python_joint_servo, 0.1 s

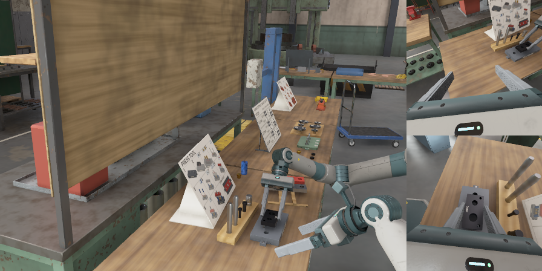R joints 54 25 -40 88 -98 84 -40, 683 -51 63, 6 68 -73, 100 -9 0, 56. L joints 28 63 2 129 -107 82 18, 583 382 233, 72 -31 -62, -39 -92 1, 128. Torso joints 639. Base. Camera 571 1304 798, 27 -92 -29, -96 -29 2
right.servo_j([0.949, 0.444, -0.700, 1.538, -1.706, 1.464, -0.705])
right.gripper.move(0.056)
left.servo_j([0.495, 1.096, 0.043, 2.258, -1.874, 1.423, 0.313])
left.gripper.move(0.128)
torso.move(0.639)
base.move(0.000, 0.000, 0.000)

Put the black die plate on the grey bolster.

right.servo_j([0.932, 0.445, -0.704, 1.532, -1.710, 1.449, -0.722])
right.gripper.move(0.046)
left.servo_j([0.493, 1.096, 0.045, 2.259, -1.873, 1.422, 0.313])
